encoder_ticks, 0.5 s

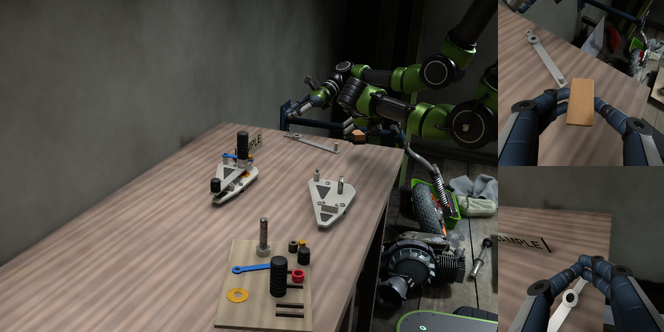R joints 31 16 68 64 -83 21, 663 -368 81, 81 13 -58, 15 -99 0, 0, tips 0 -4 144, 12 5 146, -12 5 146. L joints -38 12 81 54 -86 43, 427 -223 82, 23 -61 -76, -94 -35 0, 28, tips 0 23 145, 12 -22 146, -12 -23 146. Torso joints 690. Base. Camera 396 1188 596, 24 -88 -41, -97 -26 0
2397,2233,2824,2780,1101,2291,0,0,-4,144,12,5,146,-12,5,146,1616,2180,2975,2665,1065,2534,28,0,23,145,12,-22,146,-12,-23,146,690,0,0,2048

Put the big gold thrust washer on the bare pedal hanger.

2396,2234,2821,2780,1103,2290,0,0,-3,144,12,4,146,-12,5,146,1651,2115,2970,2693,905,2286,13,0,-1,135,12,-2,139,-12,-2,139,690,0,0,2048
